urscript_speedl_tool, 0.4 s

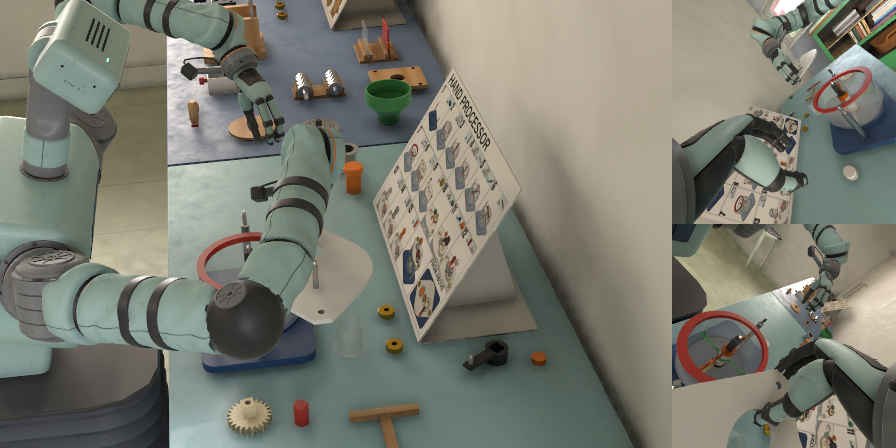R -84 880 1342, 0 100 0, -13 0 99, 44, tips 12 -1 105, 20 55 105, 5 55 105. L -156 876 1626, 16 97 -20, -59 25 76, 40, tips 13 -13 105, 20 -66 106, 5 -66 106. Base. Camera 1082, -2 55 84, 100 4 0

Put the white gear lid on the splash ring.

speedl(in_tool([0.097, 0.178, -0.005, 0.00, 0.00, 0.00]), a=5) # right
rq_move(164) # right
set_thumb([0.000, 0.000, 0.000]) # right
set_index([0.000, 0.000, 0.000]) # right
set_middle([0.000, 0.000, 0.000]) # right
speedl(in_tool([-0.001, 0.001, 0.000, 0.00, 0.00, 0.00]), a=5) # left
rq_move(127) # left
set_thumb([0.000, 0.000, 0.000]) # left
set_index([0.000, 0.000, 0.000]) # left
set_middle([0.000, 0.000, 0.000]) # left
set_base([0.000, 0.000, 0.000])
